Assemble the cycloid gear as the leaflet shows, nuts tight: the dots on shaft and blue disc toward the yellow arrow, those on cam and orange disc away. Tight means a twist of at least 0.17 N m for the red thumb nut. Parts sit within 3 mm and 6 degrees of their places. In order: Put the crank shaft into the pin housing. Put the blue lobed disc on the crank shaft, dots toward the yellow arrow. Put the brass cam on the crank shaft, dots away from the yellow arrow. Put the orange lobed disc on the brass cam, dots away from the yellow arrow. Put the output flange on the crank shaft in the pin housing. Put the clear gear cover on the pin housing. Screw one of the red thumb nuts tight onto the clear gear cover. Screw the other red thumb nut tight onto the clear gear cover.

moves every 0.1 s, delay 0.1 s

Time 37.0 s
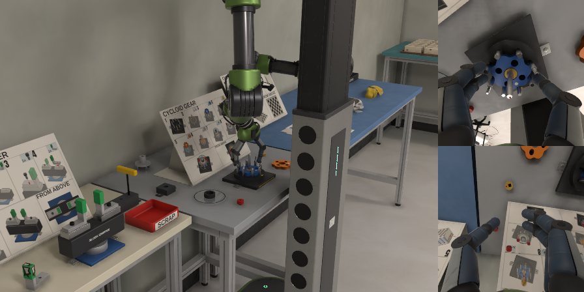C520 R539661804500600500465500406036t500473646i512526646m488526646e616602766 L530686741501600498591500542075t500544645i512451646m488454646e522604653

R527573493501512501500 L480451494501529501500t500499500i500501500m500501500
R519565495501509501500 L467465490503543502500t500496501i500506500m500507500
R511553498500506500500 L457475488507552506500t500496501i500512500m500512500
R505538499500503500500 L452484485515556513500t500496500i500512500m500512500
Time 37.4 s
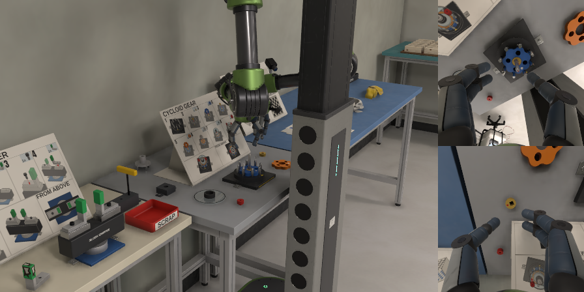C520 R548684801500600500453500412036t500473646i512526646m488526646e619601765 L525669739499600500598501518060t500536645i512458646m488461647e525604652

R502525500 L453490483521557520500t500495500i500512500m500505500
R500513499 L458493483520558524500t500495500i500505500m500505500
L467495486515551523500i500505500m500503500
R501501499 L480497491508535517500i500502500m500504500
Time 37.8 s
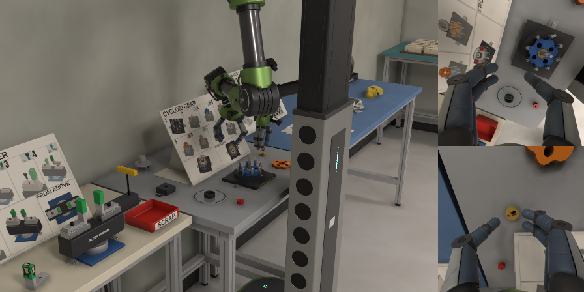C520 R549695802500600500451500413036t500473646i512526646m488526646e616602766 L510665735489597523590520461042t500530645i512471647m488471647e532602649

Li500501500m500501500
Li500501500
L499500501
hold
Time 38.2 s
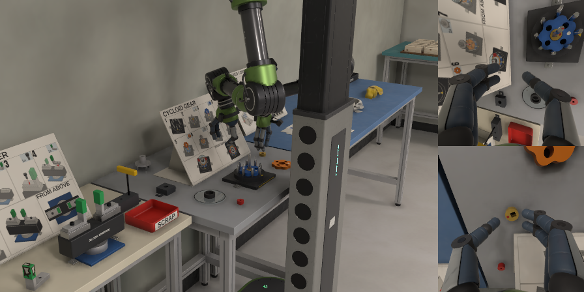C520 R549695801500600500451500413036t500473646i512526646m488526646e616602766 L505664733484592534570535438037t500527645i512473647m488474647e535600646

hold
R500491500 L490499496503509502500
R499484500 L480498493505519505500
R499487500 L469496490505535510500
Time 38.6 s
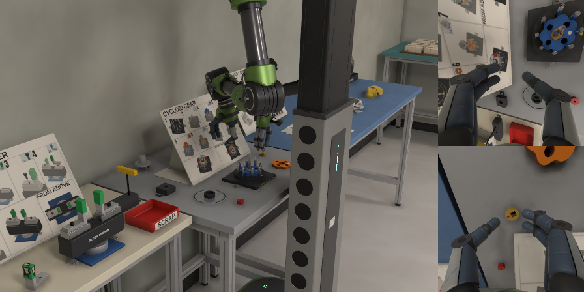C520 R549694801500600500451500413036t500473646i512526646m488526646e616602766 L504664733484592535569536437037t500527645i512474646m488474647e535600646

R499496500 L464495488501547514500
R499508500 L463495488495556516500
R499513500 L464495489488559515500
R499512500 L465496491482560513500
